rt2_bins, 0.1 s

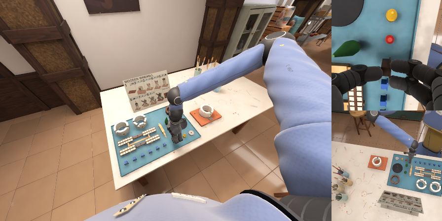R 529 -80 79, 0 0 -100, -91 -41 0, 11, tips 0 -18 159, 15 15 160, -15 15 160. Base. Head -3 47. Camera 137 -8 782, 68 -3 -74, -5 -100 0

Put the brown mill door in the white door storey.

0 135 117 138 128 128 128 255 128 128 128 128 128 128 128 128 128 128 128 128 128 128
